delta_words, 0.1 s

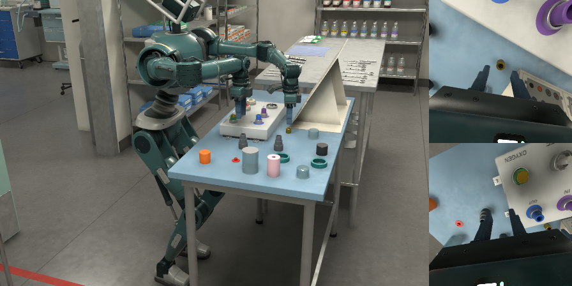R 91 609 1760, 1 100 0, 44 -1 90, 36. L 300 666 1838, -1 100 0, 12 0 99, 46. Base. Camera 728, -1 38 92, 100 3 0

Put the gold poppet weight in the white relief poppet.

R left 8 down 12 near 61 cw 9 L down 1 tipaway 0 B500500500
